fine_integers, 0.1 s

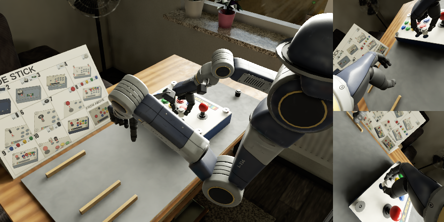R 447 25 106, 0 0 -100, 94 34 0, 16, tips 15 30 124, 24 61 126, 6 61 125, -10 43 56, -22 42 51. L 450 251 160, 0 -1 -100, -87 49 0, 45, tips 15 -16 124, 24 -77 125, 6 -77 125, -10 -40 65, -22 -39 59. Base. Camera -35 630 715, 53 -58 -62, -73 -68 2
44723,2473,10623,18103,25651,67,1616,1544,2964,12392,2388,6104,12601,647,6057,12471,-1031,4312,5581,-2172,4156,5078,45004,25135,15999,15829,-27071,76,4521,1526,-1640,12444,2389,-7660,12525,623,-7661,12506,-1022,-4028,6547,-2157,-3887,5932,0,0,0

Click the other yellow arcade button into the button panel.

44785,2393,10102,18097,25639,97,142,1645,3665,12291,2287,5603,12401,549,5806,12370,-1068,4263,5626,-2125,4155,5080,45080,25097,15980,15806,-27076,33,4476,1533,-1647,12445,2374,-7703,12519,620,-7666,12503,-1004,-4027,6539,-2128,-3888,5911,-4,-13,-1
